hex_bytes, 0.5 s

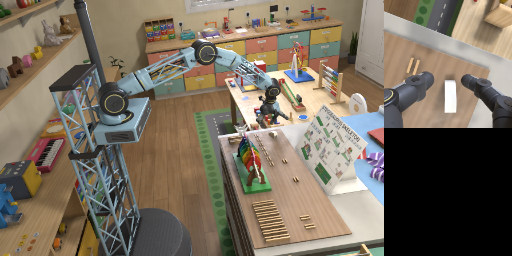R 348 984 1733, -6 96 27, 92 -5 38, 42, tips 0 -34 176, 30 123 159, 0 31 178, -30 124 157. Camera 1071, -6 48 87, 99 12 0

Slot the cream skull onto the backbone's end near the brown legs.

61087E73A8208007A1B98800800800800800800800800800800800800
